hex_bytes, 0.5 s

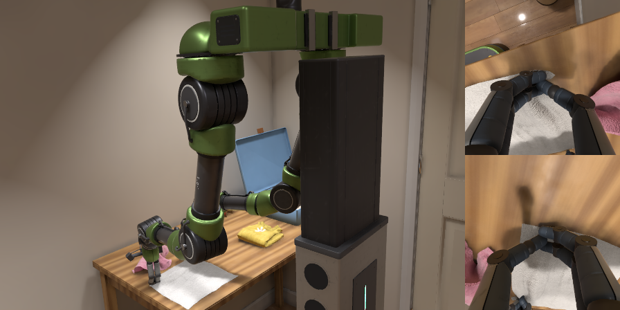R -187 756 1468, 3 100 -1, 95 -3 -32, 0, tips 0 -2 139, 12 3 141, -12 1 141. L -323 767 1313, -1 100 0, -40 0 92, 0, tips 0 0 139, 12 -3 143, -12 -3 143. Base. Camera 782, -1 24 97, 100 5 0

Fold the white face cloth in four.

7F57BC7FC792802800AD18007E680380081480380082D803800800800800800800FFF800800800800800800800800800800800800
